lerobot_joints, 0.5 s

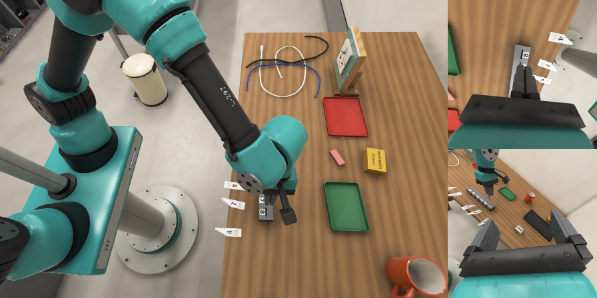R joints 27 -8 137 99 44 1, 410 -296 331, 87 44 -23, 49 -67 56, 94. L joints -26 47 96 -7 40 122, 617 -33 121, -1 -26 -97, -100 -1 1, 1. Camera 553 -189 659, -10 47 -88, 100 6 -7
{"right_j1.pos": 26.7, "right_j2.pos": -7.6, "right_j3.pos": 136.7, "right_j4.pos": 99.3, "right_j5.pos": 44.3, "right_j6.pos": 1.1, "right_grip.pos": 100, "left_j1.pos": -26.0, "left_j2.pos": 47.0, "left_j3.pos": 96.2, "left_j4.pos": -6.8, "left_j5.pos": 39.5, "left_j6.pos": 121.8, "left_grip.pos": 1}

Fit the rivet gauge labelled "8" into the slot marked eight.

{"right_j1.pos": 26.8, "right_j2.pos": -7.6, "right_j3.pos": 136.7, "right_j4.pos": 99.2, "right_j5.pos": 44.3, "right_j6.pos": 1.1, "right_grip.pos": 100, "left_j1.pos": -26.8, "left_j2.pos": 49.6, "left_j3.pos": 95.6, "left_j4.pos": -6.8, "left_j5.pos": 37.4, "left_j6.pos": 122.8, "left_grip.pos": 0}
